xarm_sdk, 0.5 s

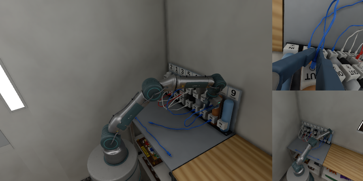R 687 -149 188, 11 29 -95, 1 96 29, 7. Base. Camera -56 -765 867, 33 82 -48, 89 -43 -13
arm.set_servo_cartesian([686.8, -149.2, 188.2, 162.9, 5.6, 177.6])
arm.set_gripper_position(65)
base.move(0.0, 0.0, 0.0)

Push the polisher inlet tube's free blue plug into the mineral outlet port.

arm.set_servo_cartesian([701.4, -148.6, 189.3, 162.9, 5.8, 177.6])
arm.set_gripper_position(44)
base.move(-0.5, 0.0, 0.0)
